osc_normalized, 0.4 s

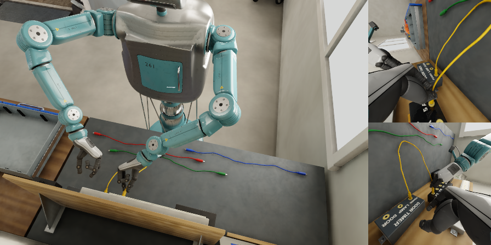R 606 -153 1052, 77 -14 -62, 0 98 -22, 16, tips 15 25 124, 16 69 126, 6 43 74. L 611 -6 985, 80 4 -60, -1 100 5, 0, tips 15 -39 125, 17 -53 126, 6 -45 64. Base. Camera 840 281 1947, -51 -12 -85, -24 97 0

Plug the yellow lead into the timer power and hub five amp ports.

[0.000, 0.000, 0.000, 0.000, 0.000, 0.000, 0.67, 0.000, 0.000, 0.000, 0.000, 0.000, 0.000, 0.000, 0.000, 0.000, 0.032, 0.002, 0.026, 0.000, 0.000, 0.000, 0.99, 0.000, 0.000, 0.000, 0.000, 0.000, 0.000, 0.000, 0.000, 0.000, 0.000, 0.000, 0.000]
